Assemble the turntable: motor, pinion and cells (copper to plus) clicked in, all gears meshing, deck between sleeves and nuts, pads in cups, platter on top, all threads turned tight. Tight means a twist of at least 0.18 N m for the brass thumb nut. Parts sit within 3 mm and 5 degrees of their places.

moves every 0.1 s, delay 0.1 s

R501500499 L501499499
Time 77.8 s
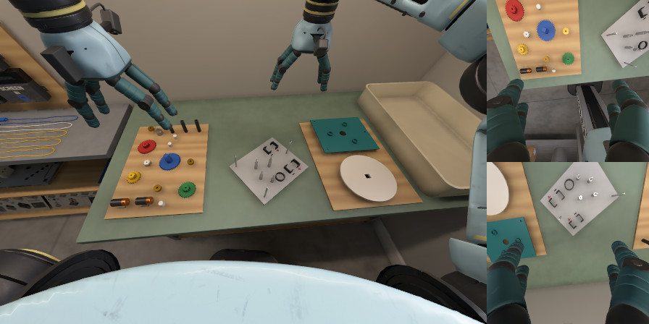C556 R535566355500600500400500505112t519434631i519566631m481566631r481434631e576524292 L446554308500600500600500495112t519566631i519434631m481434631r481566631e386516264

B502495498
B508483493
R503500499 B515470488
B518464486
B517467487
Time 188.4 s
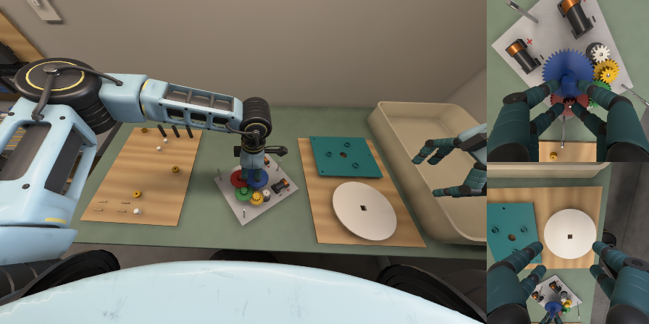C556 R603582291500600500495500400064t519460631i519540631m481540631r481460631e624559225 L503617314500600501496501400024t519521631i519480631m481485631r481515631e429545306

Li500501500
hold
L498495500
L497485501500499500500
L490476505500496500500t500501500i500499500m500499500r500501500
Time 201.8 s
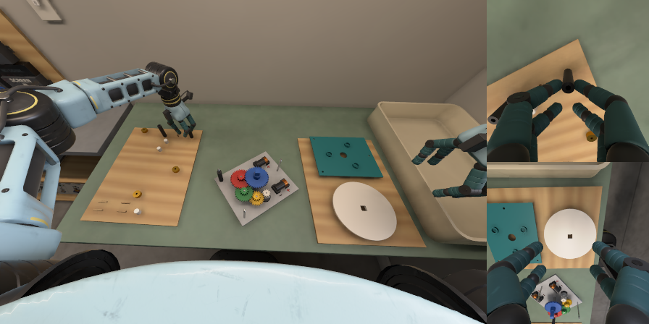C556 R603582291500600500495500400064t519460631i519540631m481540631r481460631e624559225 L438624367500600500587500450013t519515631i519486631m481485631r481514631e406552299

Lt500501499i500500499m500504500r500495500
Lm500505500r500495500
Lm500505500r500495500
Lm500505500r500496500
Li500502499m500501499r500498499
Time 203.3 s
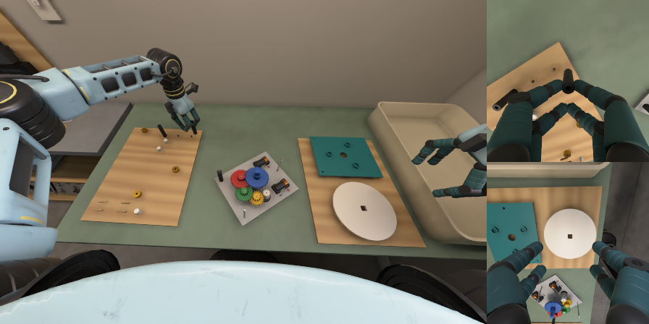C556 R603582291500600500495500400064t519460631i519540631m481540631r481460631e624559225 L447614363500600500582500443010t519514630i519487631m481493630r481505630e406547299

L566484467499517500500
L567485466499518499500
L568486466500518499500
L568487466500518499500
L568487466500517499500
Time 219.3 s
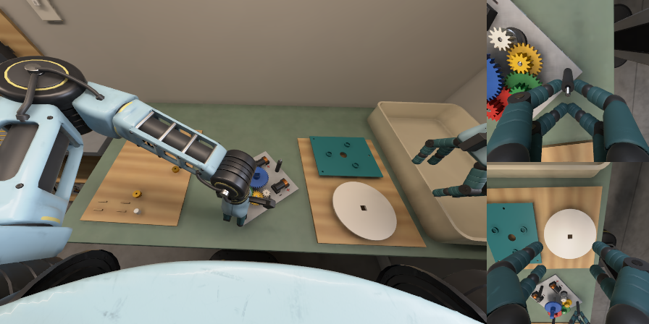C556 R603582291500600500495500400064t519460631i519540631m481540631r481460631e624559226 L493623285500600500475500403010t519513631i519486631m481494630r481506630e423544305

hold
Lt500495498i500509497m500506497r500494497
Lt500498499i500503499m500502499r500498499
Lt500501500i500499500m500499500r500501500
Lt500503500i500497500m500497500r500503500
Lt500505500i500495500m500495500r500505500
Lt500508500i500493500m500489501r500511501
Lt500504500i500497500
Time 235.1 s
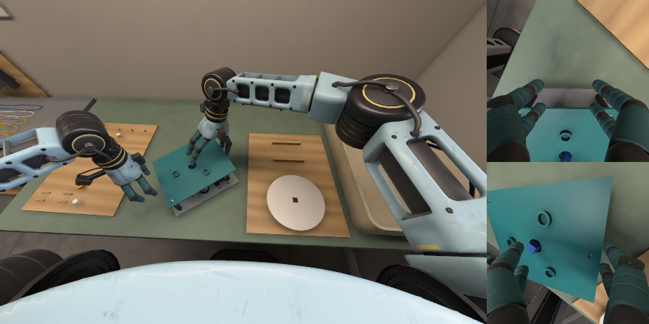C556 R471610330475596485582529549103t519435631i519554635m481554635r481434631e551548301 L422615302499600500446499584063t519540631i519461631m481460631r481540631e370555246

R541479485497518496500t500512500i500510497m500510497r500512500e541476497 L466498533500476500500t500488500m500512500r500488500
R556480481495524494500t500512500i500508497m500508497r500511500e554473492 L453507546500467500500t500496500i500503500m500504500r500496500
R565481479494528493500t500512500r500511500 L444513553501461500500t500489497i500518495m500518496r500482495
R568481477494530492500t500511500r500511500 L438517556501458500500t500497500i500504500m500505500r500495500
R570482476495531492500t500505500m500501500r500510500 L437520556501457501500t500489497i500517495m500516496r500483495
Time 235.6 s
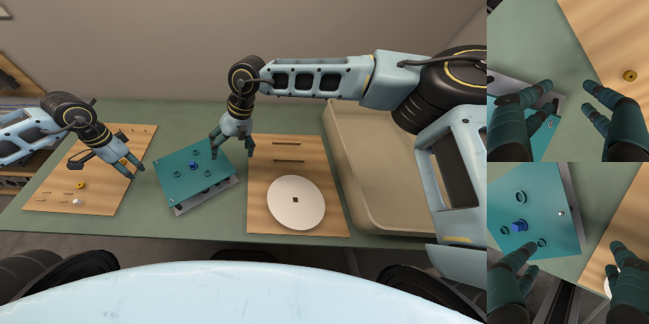C556 R490602324477597488595525521093t519455631i519564631m481563631r481451631e569538299 L405616319500600499417501555031t519524630i519477630m481476630r481524630e371553250

R570482476495531491500t500504500m500501500r500504500 L439522553501459501500t500502501i500496501m500497501r500503501
R570483476495531492500t500501500m500499500r500499500e553482466 L444523548502463502500
R570483477495532492500t500512499i500481504m500481504r500516499 L457522536502471502500m500493502
R571484477496532492500t500501500i500495500m500496500r500503500 L470519524502480502500r500504501
R571484478496532492500i500490499m500491499 L484512512502489501500
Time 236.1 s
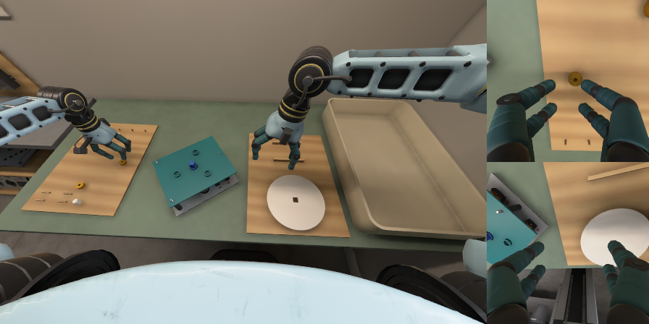C556 R520594314483598491595514474076t519464631i519557633m481556633r481463631e594530285 L381626340501600499400501505033t519525631i519476630m481476631r481524630e376550265

R571485478497532492500i500495498m500495498 L493505505501495501500
R571486479497532493500i500492499m500492499
R571486479498532493500i500490499m500490499
R572487480498532493500t500501500i500493500m500493500r500502500e533520445
R572487480498532493500t500518498i500475499m500475499r500526495
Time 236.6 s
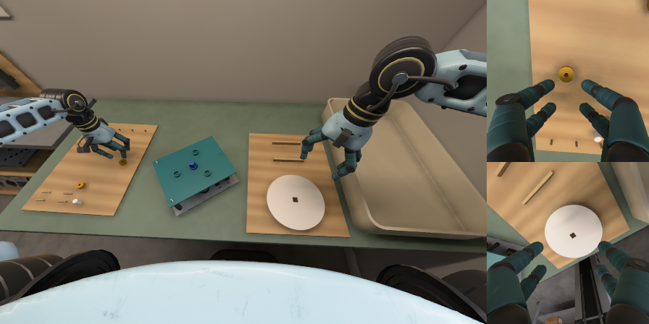C556 R550588306488599495573505432069t519460631i519546631m481546631r481461631e615533263 L378628343500600500400500498034t519525631i519475631m481475631r481525631e377550269

R572488481498533493500t500499500i500496500m500496500r500499500
R572488481499533494500t500495500m500500499
R573489481499533494500i500507500
R573490481500532494500i500503500
R571492482500531494500
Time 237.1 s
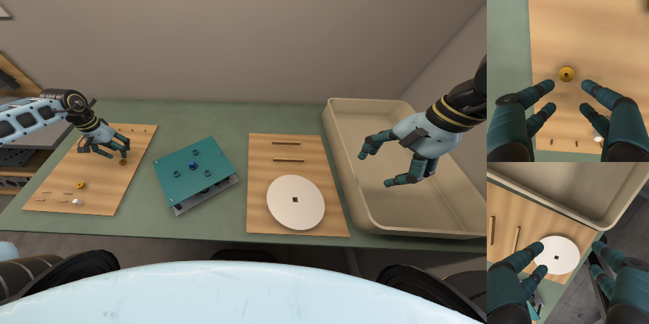C556 R580583298494600498533500406063t519461631i519539631m481539631r481462631e624548240 L378628343500600500400500498034t519525631i519475631m481475631r481525631e377550269

R565494484500529494500
R552497486500523495500
R538500490500516496500
R522501494500509497500e499503491
hold
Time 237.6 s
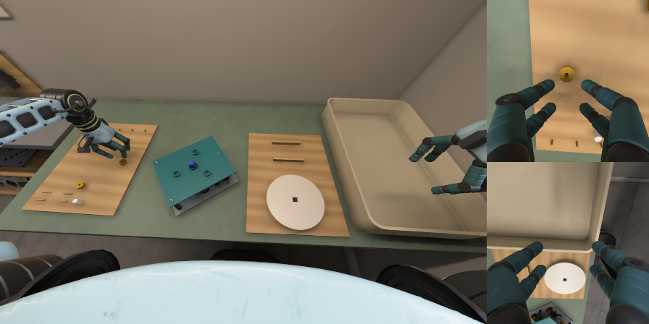C556 R604581293499600500499500400064t519460631i519540631m481540631r481460631e624560227 L378628343500600500400500498034t519525631i519475631m481475631r481525631e377550270

R503500498
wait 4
R500500499
L501499499
hold
hold
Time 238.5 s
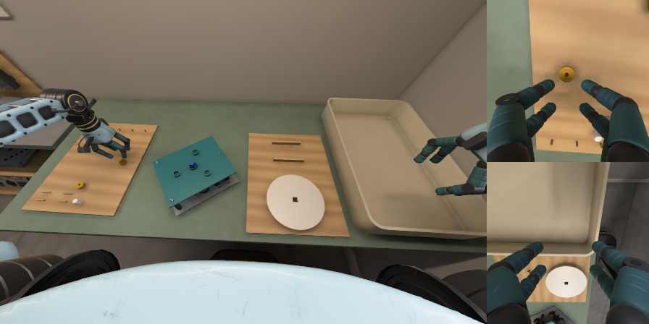C556 R605581292501600500496500400064t519460631i519540631m481540631r481460631e624560226 L378628343500600500400500498034t519525631i519475631m481475631r481525631e377550269

hold
R500500499 L501504497500502500500
L502508495500503500500
L501514495
L501517497
L500516499t500497499i500505499m500505499r500495499
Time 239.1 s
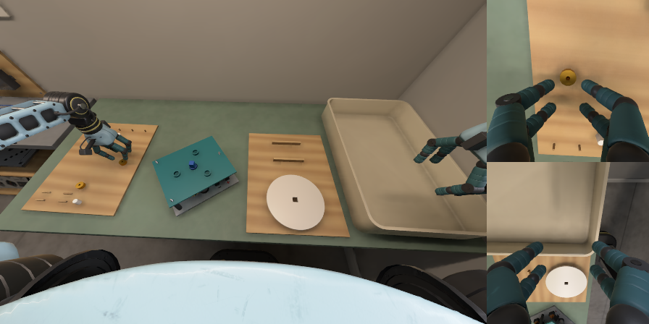C556 R605582292501600500496500400064t519460631i519540631m481540631r481460631e624560226 L379630342500600500400500500034t519525631i519475631m481475631r481525631e377551269

L500513499t500496500i500504500m500504500r500496500
Lm500503500r500497500
Lt500497500i500505499m500505499r500495499
Lt500497501i500503501m500503501r500497501
Lt500496501i500503501m500504501r500497501
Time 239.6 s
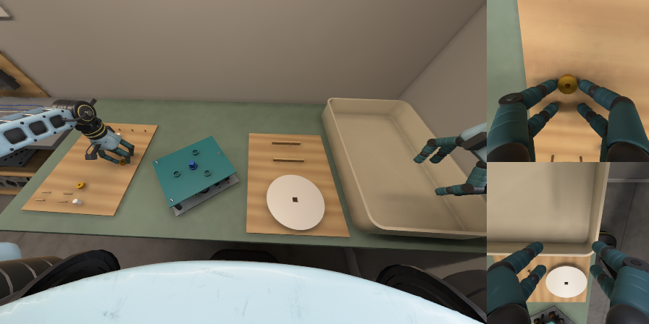C556 R605582292501600500496500400064t519460631i519540631m481540631r481460631e624560226 L379635342500600500400500500026t519521631i519479630m481479630r481521630e377552270

Lt500496500i500503501m500503501r500497501
Lt500500499i500499500m500504500r500496500
Lt500496498i500507498m500505498r500495498
Lt500492497i500513495m500511496r500490496
Lt500489496i500518493m500514494r500486494
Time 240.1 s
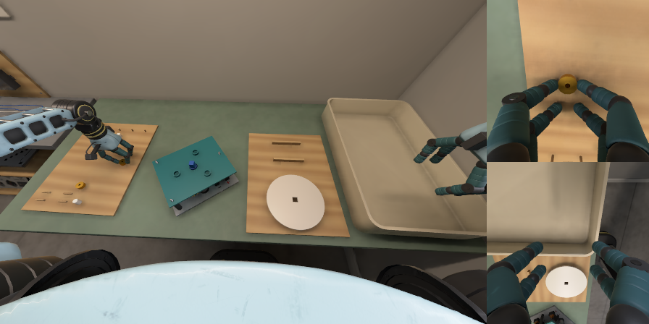C556 R605582292501600500496500400064t519460631i519540631m481540631r481460631e624560226 L379635342500600500400500500022t519519631i519481631m481485631r481515631e377552270

L501498499m500511495r500489495
L502492499t500489497r500493497
L505484498500499500500
L515477496500495500500
L526474494500490500500
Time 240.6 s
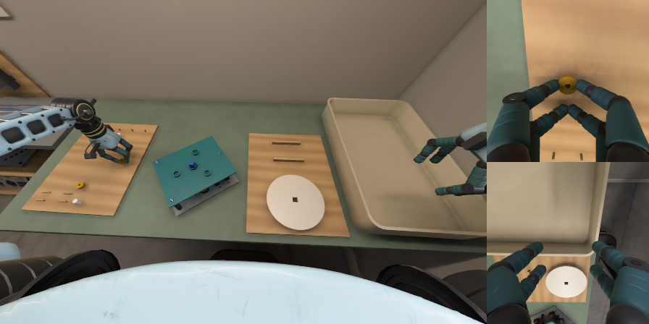C556 R605582292501600500496500400064t519460631i519540631m481540631r481460631e624560226 L380633342500600500400500500019t519517631i519482631m481494627r481507627e377552270

L540470491500484500500
L550468489500480500500
L557467487500478500500
L559469487500478500500e502488502
L557472487500478499500
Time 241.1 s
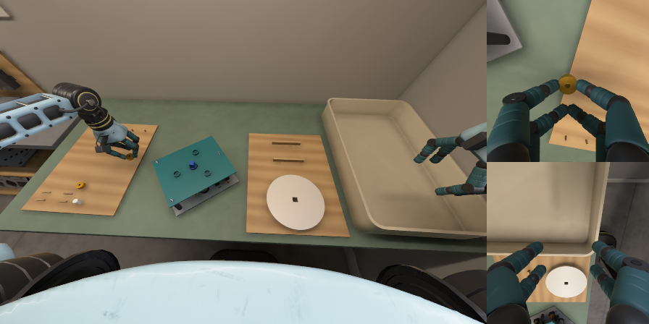C556 R605582292501600500496500400064t519460631i519540631m481540631r481460631e624560226 L396621338499600500403500477019t519517631i519482631m481494627r481507627e375549266

L552478488499480499500
L541486489499484499500
L530494492499489499500
L517498495500493499500
hold
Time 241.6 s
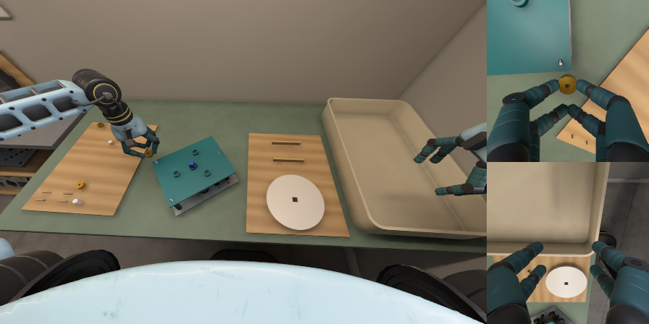C556 R605582292501600500496500400064t519460631i519540631m481540631r481460631e624560226 L417612334499600500412500452019t519517631i519482631m481494627r481506627e377545269

hold
hold
hold
L500500498
L501500496
L502501494
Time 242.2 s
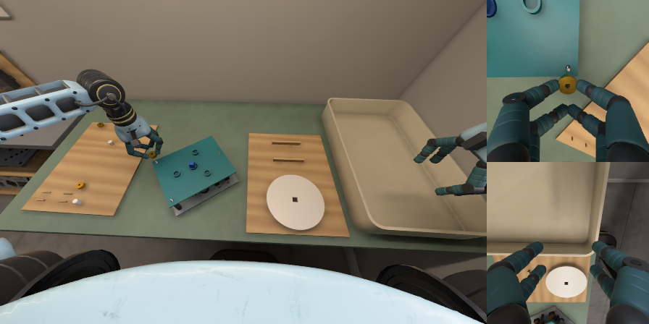C556 R605582292501600500496500400064t519460631i519540631m481540631r481460631e624560226 L419612333500600500414500450019t519517631i519482631m481494627r481506627e377545269

L503501493
L503501493
L503501493
L502502493
L501503495
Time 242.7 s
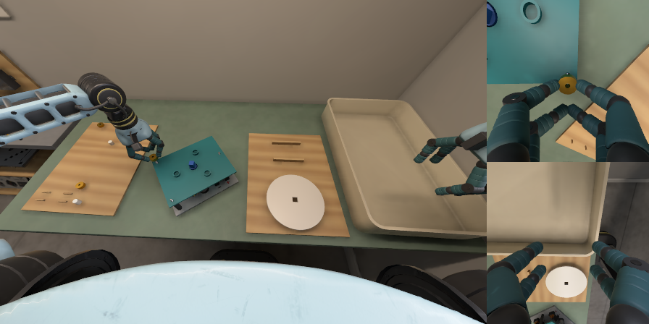C556 R605582292501600500496500400064t519460631i519540631m481540631r481460631e624560226 L420613331500600500414500450019t519517631i519482631m481494627r481506627e377546268

L501505497
L500506499
L500507499
L500507499
hold
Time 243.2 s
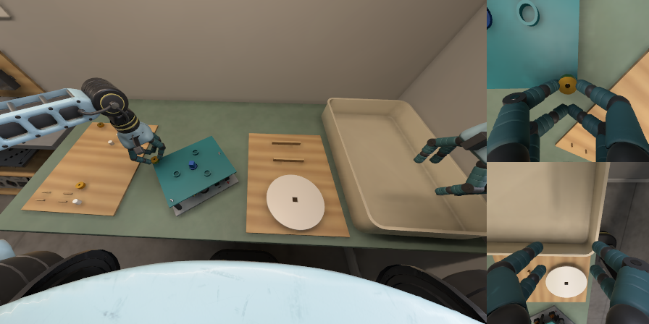C556 R605582292501600500496500400064t519460631i519540631m481540631r481460631e624560226 L420616330500600500414500450019t519517631i519482631m481494627r481506627e376546268

hold
hold
L503500501500525500500
L507500502500549500500
L510500501500567500500e505497509
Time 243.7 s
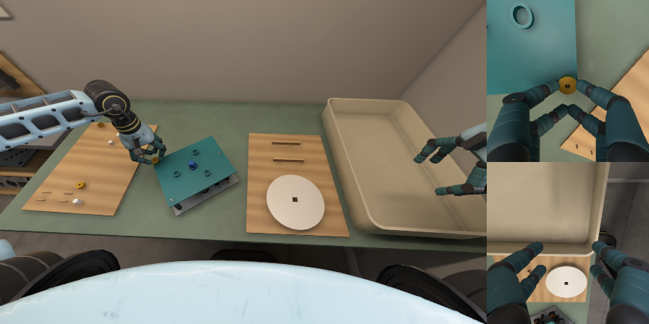C556 R605582292501600500496500400064t519460631i519540631m481540631r481460631e624560226 L421616330500600500407500463019t519517631i519482631m481494627r481506627e377547269

L511500499500572500500t500490497i500516494m500504499r500496499e504496507
L510500496500573500500e503496505
L510500494500573500500e501498502
L508500492500573500500e500499500
L506500491500573500500e500501500
